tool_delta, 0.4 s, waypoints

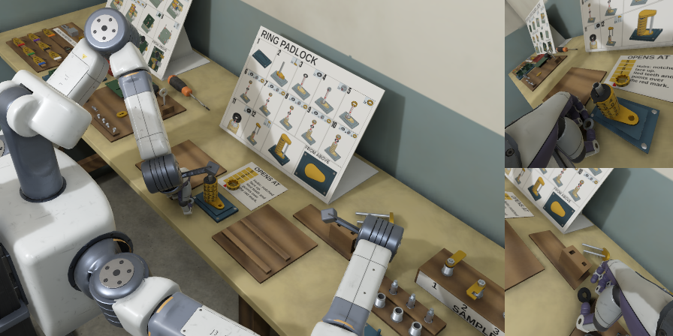R 246 935 812, -14 99 8, 49 0 87, 25, tips 16 19 106, 16 74 107, 7 44 75, -10 40 66, -21 39 60. L -141 954 1001, 16 99 1, 10 0 -99, 10, tips 17 -28 107, 18 -63 108, 6 -43 74, -10 -41 66, -22 -39 59. Base. Camera 952, 1 64 77, 100 -1 0

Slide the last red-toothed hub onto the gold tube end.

R500500500500500500499t499500500i500500500m500500500r500500500l500500500 L503500488500500500490t500495498i501504497m500500496r500500496l501499497 B500500500
